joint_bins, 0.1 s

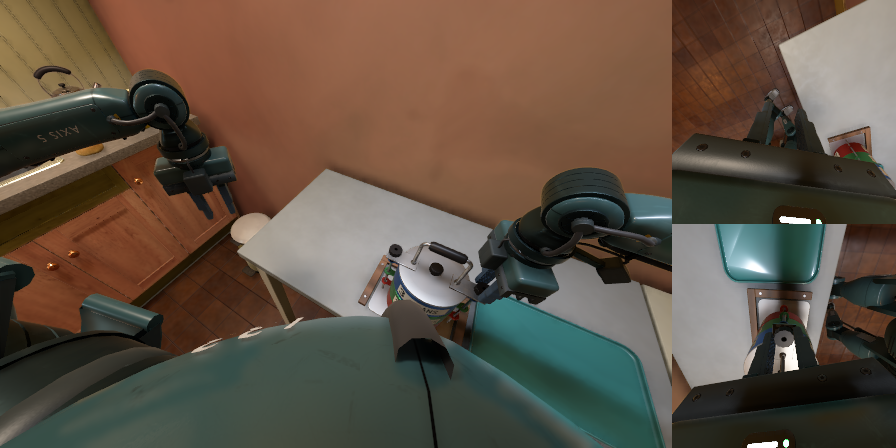R joints 82 55 -85 129 -95 92 163, 348 -189 186, 0 -1 -100, -100 -1 0, 26. L joints 96 80 -90 123 -86 94 -98, 355 338 237, 0 0 -100, 61 -79 0, 33. Torso joints 489. Base. Head 16 49. Camera 105 21 564, 63 18 -75, 27 -96 0

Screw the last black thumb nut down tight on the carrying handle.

128 128 128 128 128 128 128 96 128 128 128 128 128 128 128 76 128 128 128 128 128 128
